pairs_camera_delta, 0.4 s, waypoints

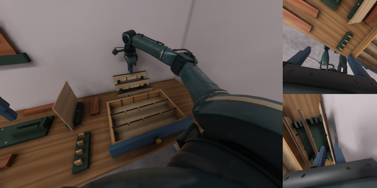R -76 -159 644, -8 62 78, -35 -75 56, 25. L -340 69 181, 0 78 62, 78 -39 49, 110. Base. Camera 438, 0 -78 -62

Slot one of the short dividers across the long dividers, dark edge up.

R: position x=-3 y=+18 z=+23 rotation rx=+0.1 ry=+0.0 rz=+0.0 | L: position x=+0 y=+0 z=+0 | base forward=+0 left=+0 turn_left=+0.0
